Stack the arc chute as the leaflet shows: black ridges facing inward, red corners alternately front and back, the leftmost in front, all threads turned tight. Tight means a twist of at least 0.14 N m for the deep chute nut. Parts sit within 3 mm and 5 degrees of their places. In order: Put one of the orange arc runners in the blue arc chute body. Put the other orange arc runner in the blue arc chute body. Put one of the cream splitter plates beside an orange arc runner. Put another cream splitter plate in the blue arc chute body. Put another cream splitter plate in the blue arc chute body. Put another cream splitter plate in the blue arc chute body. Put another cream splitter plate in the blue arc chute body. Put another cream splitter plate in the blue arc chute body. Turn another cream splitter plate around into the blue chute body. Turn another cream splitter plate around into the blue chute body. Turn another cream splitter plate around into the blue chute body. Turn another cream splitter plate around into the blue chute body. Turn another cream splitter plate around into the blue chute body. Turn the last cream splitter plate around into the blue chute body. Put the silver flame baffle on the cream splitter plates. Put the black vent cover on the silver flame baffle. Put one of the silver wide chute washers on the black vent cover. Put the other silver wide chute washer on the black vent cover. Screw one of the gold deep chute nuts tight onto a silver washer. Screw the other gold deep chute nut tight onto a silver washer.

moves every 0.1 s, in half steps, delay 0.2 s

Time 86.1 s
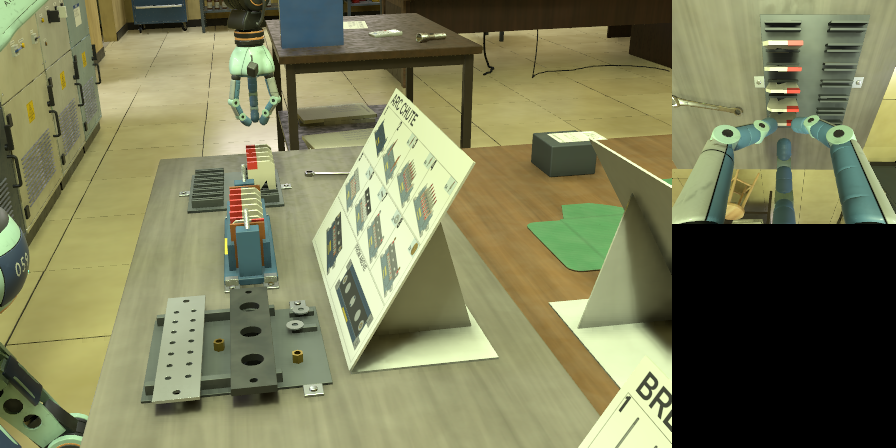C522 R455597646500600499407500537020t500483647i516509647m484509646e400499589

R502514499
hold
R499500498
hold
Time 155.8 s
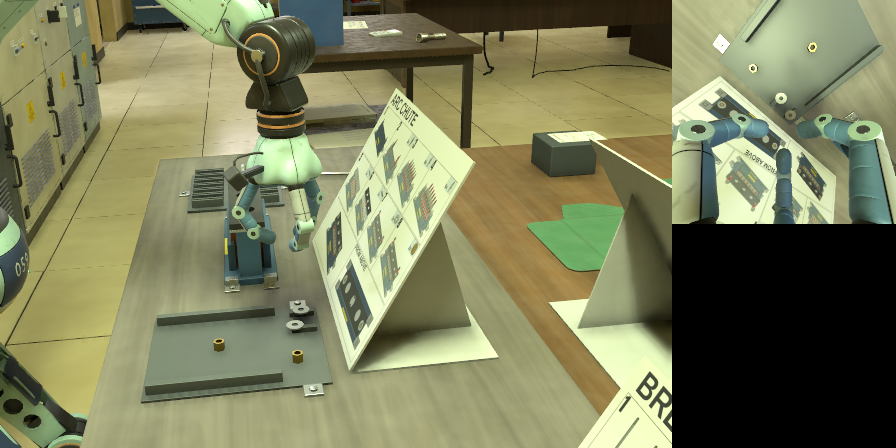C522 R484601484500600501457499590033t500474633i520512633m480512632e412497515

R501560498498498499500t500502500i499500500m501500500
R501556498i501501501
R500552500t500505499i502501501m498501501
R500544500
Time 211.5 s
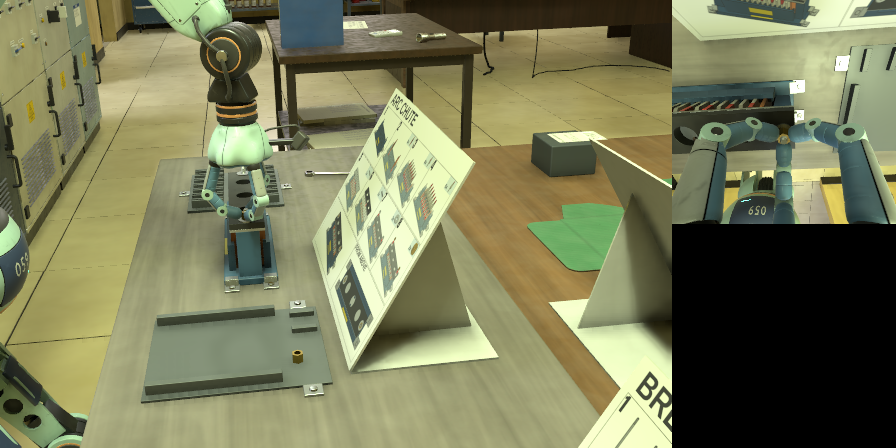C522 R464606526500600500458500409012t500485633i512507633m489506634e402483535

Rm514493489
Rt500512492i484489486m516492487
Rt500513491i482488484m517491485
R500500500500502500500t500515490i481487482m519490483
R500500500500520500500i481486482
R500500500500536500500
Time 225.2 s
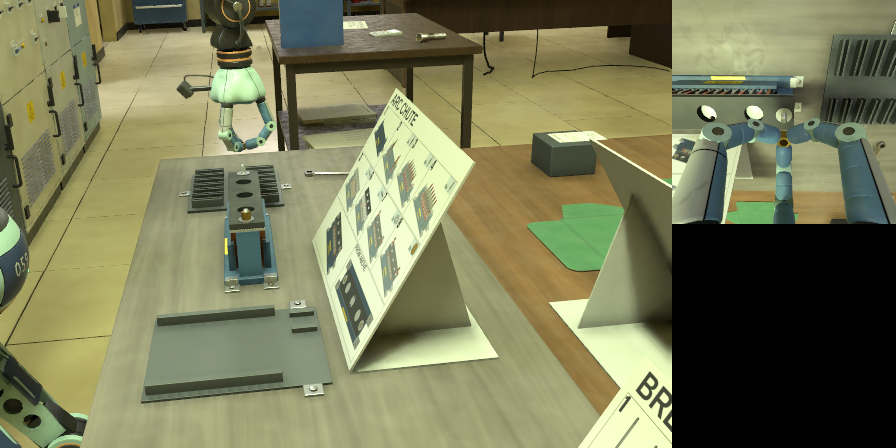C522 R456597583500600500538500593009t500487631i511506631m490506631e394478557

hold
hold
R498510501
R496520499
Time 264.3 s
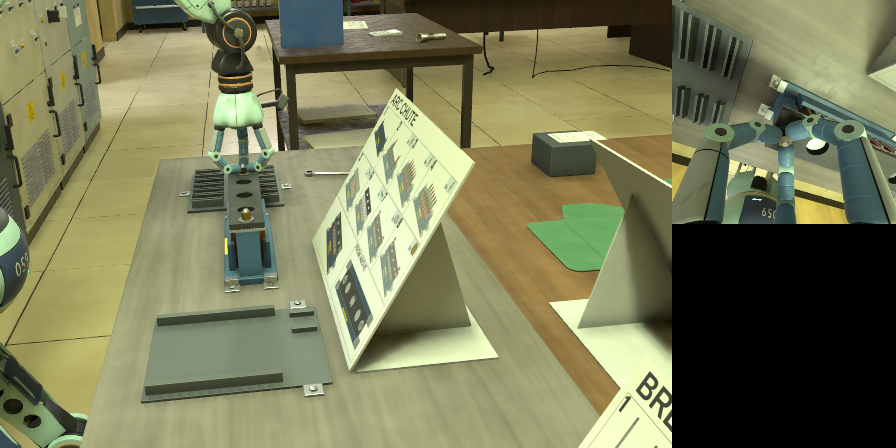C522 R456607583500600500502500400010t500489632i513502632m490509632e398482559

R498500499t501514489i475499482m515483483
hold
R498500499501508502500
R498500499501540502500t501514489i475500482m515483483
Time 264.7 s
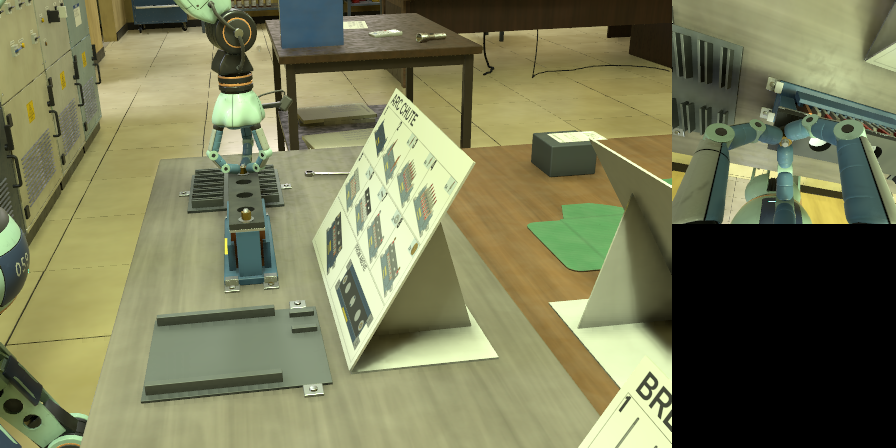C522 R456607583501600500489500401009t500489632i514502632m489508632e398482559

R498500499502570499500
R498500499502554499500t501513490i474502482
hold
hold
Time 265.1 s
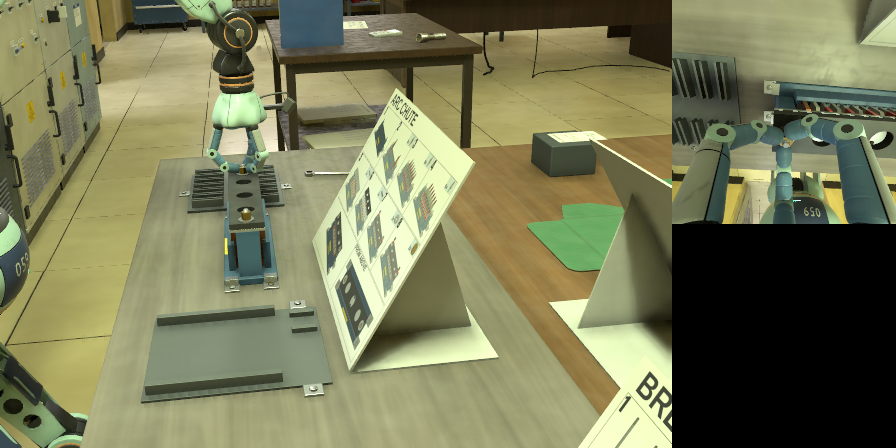C522 R456607584500600500463500407008t500491631i514501632m488507632e399482559

Rt501512490i473504482m516483482
R497500497500504500500
R497500497500518500500t501511491i473505482m516482482
R497500497500528500500
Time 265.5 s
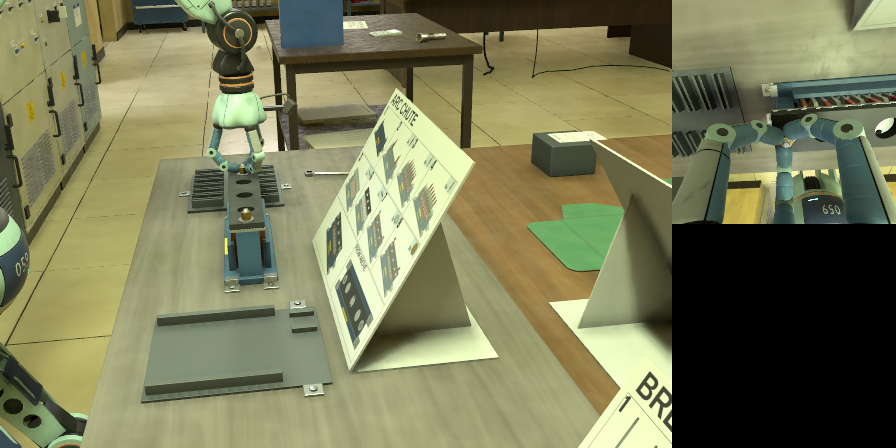C522 R456607584500600500455500411008t500491631i514501632m488507632e399482559

R497500497500522500500
hold
hold
R495500497501514502500
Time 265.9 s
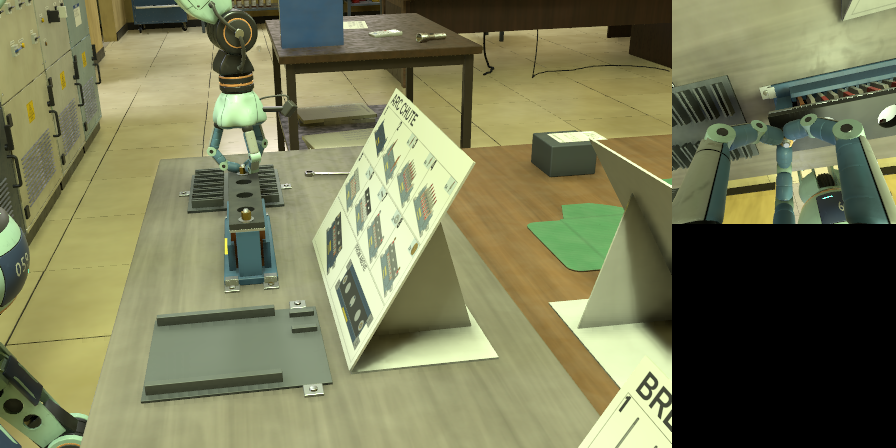C522 R456607584501600500443500418008t500491631i513500632m488507632e399482559

R495500497501524502500
R495500497500516500500t501511492m516481481
R495500495500506500500t501511492m518483481
Rt501510492i473506482
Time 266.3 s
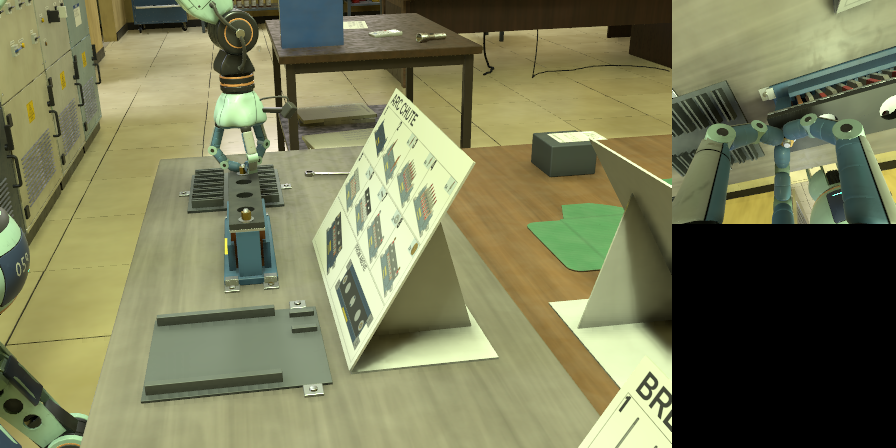C522 R456607584500600500435500424008t500491631i513500631m487505632e399483559

Rt501510492
Rt501508494i478504486m514487486
R495500495500498500500t500503498i493500497m505495496
R495500495500496500500t500499500i501501500m499500500
R495500497500494500500t500497500i503502500m497502500
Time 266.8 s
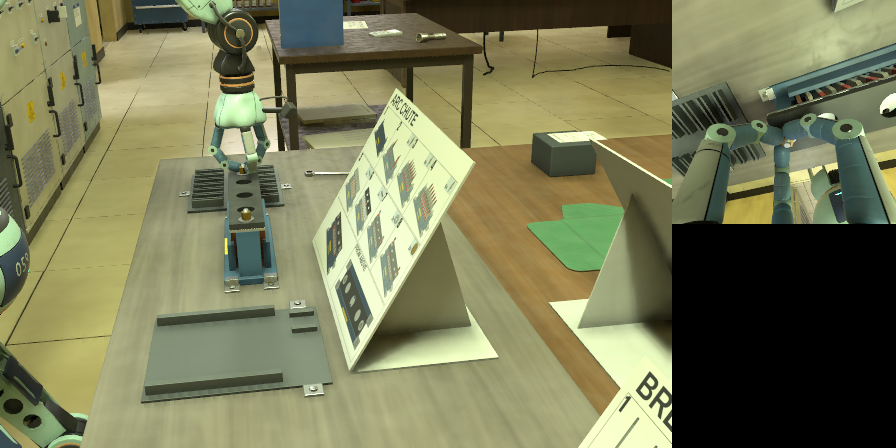C522 R456607584500600500435500424008t500491631i513500631m487505632e399483559

R497500497500494500500t500495499i504504500m495504500
R499500498500494500500t500489501i507508500m494506500
R500500500500494500500t500489501i504509501m497504500
R500500500t500494501i501507501m499503501
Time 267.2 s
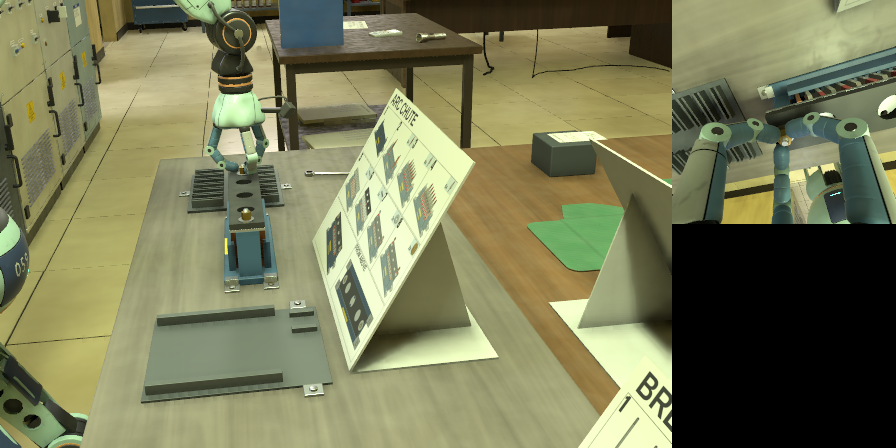C522 R455607583500600500438500421017t500486631i517502631m484506632e399482559

Rt500499500
Rt500502500
Ri499501500
R500496500
R500476500
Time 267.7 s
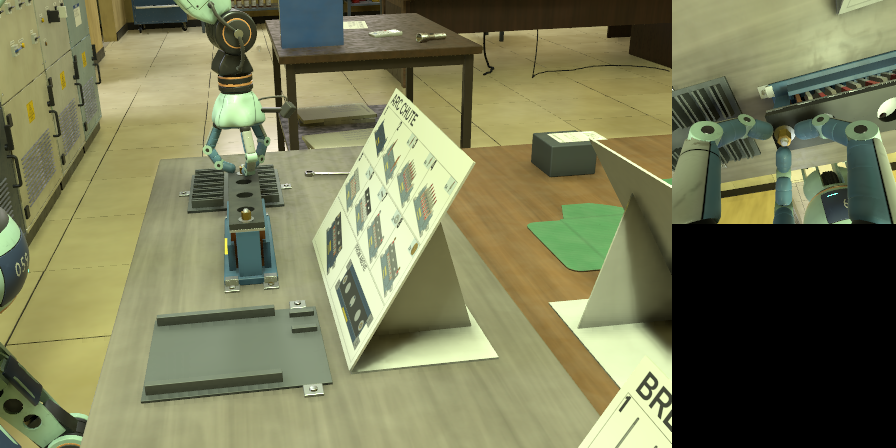C522 R455607583500600500440500420027t500479632i519510632m482510633e399482559

R498456501500498500500t500494500i505503500m495503500
R489448499500484500500t500487503i515509509m485509508
R479450498500466500500t500485508i515509510m485509509
R470454496500454500500t500487509
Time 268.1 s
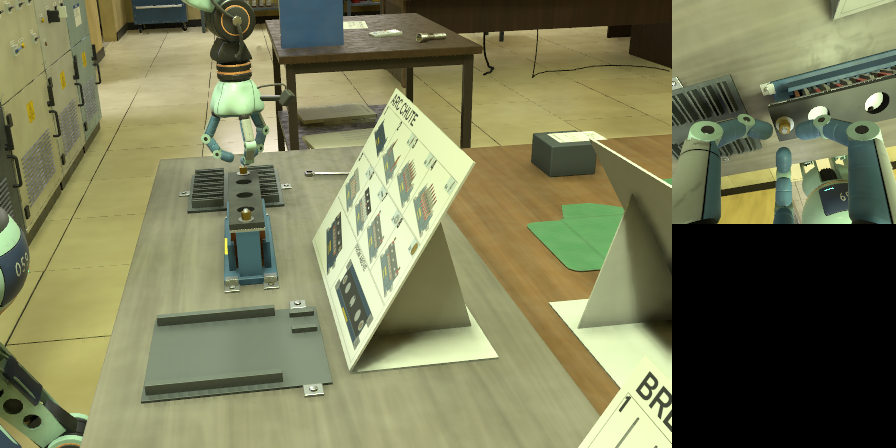C522 R455600583500600500442500419032t500476633i521512633m479512633e396480558

R465458495498446501500
R465462495498444501500
R464462495499444502500t500497501i501500500
R464462495501444502500t500500499
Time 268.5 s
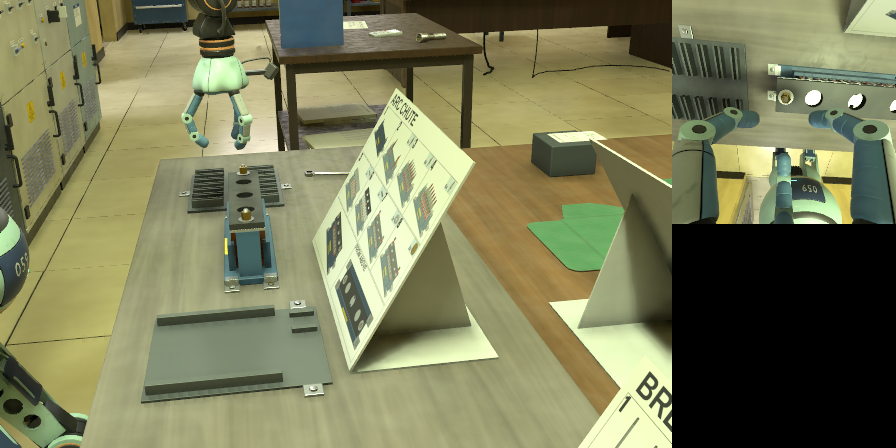C522 R448590582501600500475500403062t500461642i534520642m466519642e387474555

R464462495500444500500t500500499
R468468496500450500500
R477474498501462502500
R489486499499480502500
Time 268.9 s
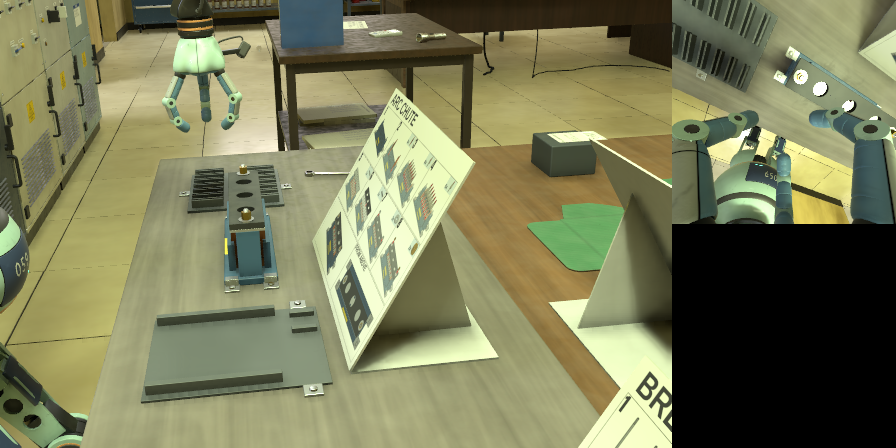C522 R440582581501600500517500402063t500460642i535520642m466520642e377468551

R498496499
hold
R500500500500500500500
hold
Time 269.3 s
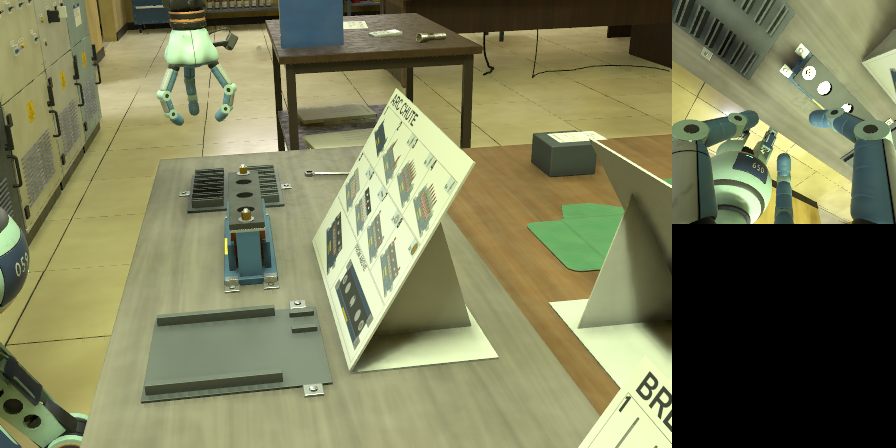C522 R438579581500600500530500405063t500460642i535520642m466520642e373467550

hold
hold
hold
hold
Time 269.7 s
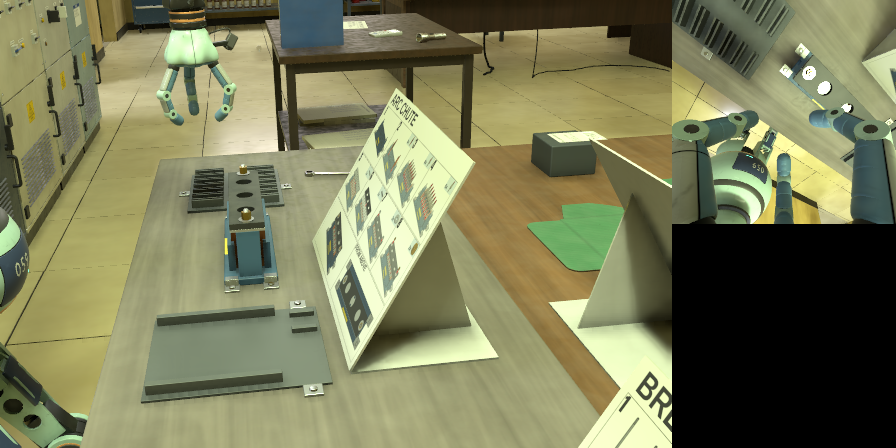C522 R438579581500600500531500405063t500460642i535520642m466520642e373467550

hold
hold
hold
hold
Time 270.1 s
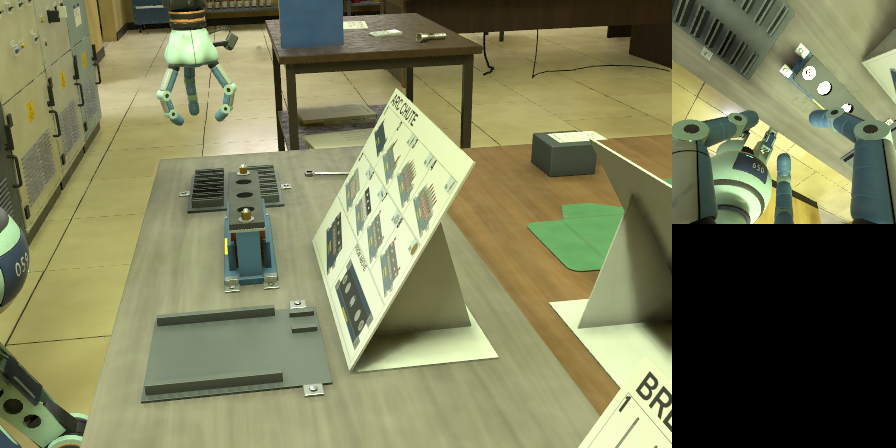C522 R438579581500600500531500405063t500460642i535520642m466520642e373467550

done
